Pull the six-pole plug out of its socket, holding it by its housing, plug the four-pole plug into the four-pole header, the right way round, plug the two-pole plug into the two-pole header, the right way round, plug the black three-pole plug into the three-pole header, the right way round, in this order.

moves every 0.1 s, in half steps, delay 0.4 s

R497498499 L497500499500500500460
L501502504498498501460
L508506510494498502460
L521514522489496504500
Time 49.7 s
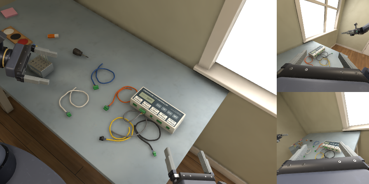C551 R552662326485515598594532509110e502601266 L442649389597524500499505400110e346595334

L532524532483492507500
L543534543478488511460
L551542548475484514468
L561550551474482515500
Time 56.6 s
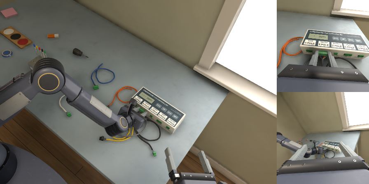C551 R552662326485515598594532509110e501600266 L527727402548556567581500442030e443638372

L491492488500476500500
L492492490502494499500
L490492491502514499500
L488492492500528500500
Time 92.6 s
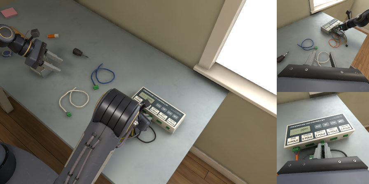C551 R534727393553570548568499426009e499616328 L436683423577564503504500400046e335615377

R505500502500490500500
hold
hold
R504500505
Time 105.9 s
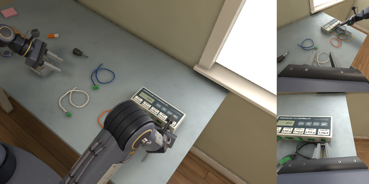C551 R553727378532573561589500453014e506614319 L437683423577564503504500400046e335615376

R506500500502514499500
R504500505501524497500
R502500506499524498500
R502500506500516500500
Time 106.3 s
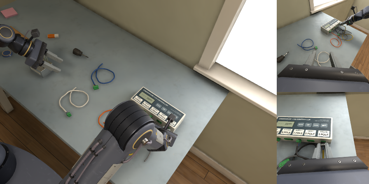C551 R554727379532573561589500454014e507615319 L437683423577564503504500400046e335615376

hold
hold
hold
R504500505502504499500
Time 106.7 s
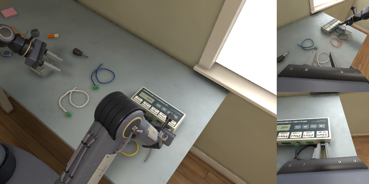C551 R554727379540573556582499442014e500615325 L436683423577564503504500400046e335615377

R506502509502506499500
R508502510502498499500
R510502509502490499500
R510502509502494499500
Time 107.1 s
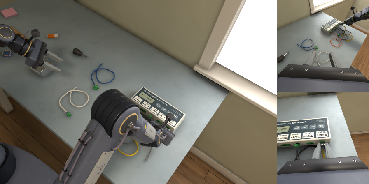C551 R554727379541573554580500440014e498615327 L437683423577564503504500400046e335615377

R509504512501506497500
R511504513501506497500
R511504513502500499500
hold
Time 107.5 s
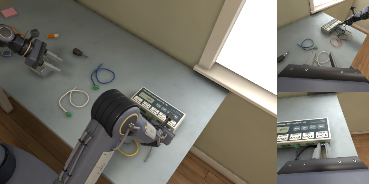C551 R554727379540573555581500441014e500615326 L436683423577564503504500400046e335615377

hold
hold
hold
R503500503
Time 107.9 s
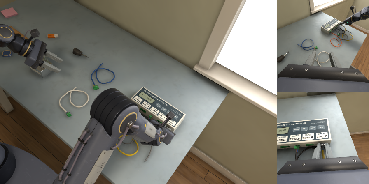C551 R555727380542573554579499439014e499616327 L436683423577564503504500400046e335615377

R499498498
R499496496
hold
hold
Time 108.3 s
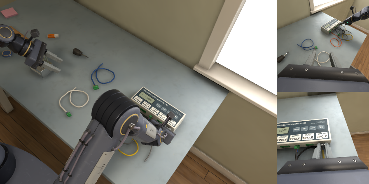C551 R555727380541573555580500440014e499616327 L436683423577564503504500400046e335615377

hold
R499496496500500500516
hold
hold
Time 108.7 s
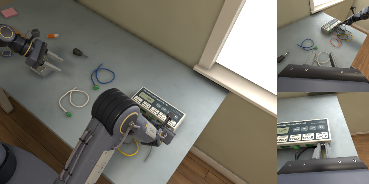C551 R555727380542573555580500440014e498615327 L437684424577564503504500400046e335615376

hold
hold
hold
hold
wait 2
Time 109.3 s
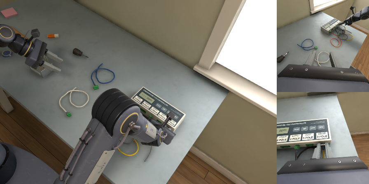C551 R555727380541573555580500440014e499615327 L437683423577564503504500400046e335615376

hold
hold
R499494496
R496488495
R494476490
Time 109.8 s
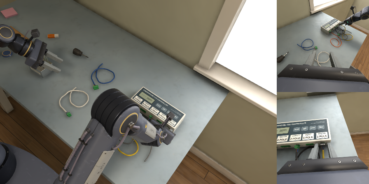C551 R554726380542573555580500440030e498615327 L437683423577564503504500400046e335615376

R490464485
R485454478
R477446470
R471440460
R464436454e463450433
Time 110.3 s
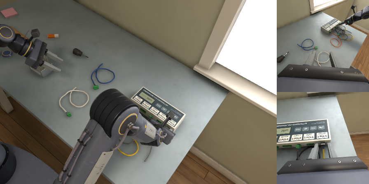C551 R554725379542573555580500440030e498613325 L437683423577564503504500400046e335615376

R462434448
R460434447
R463440450
R468448457
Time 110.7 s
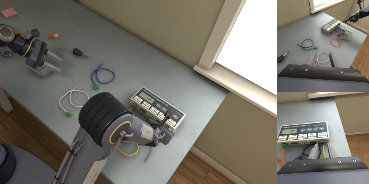C551 R549713373542573555580500440030e493604315 L437683423577564503504500400046e335615376

R477462470
R486476480
R494490490
hold
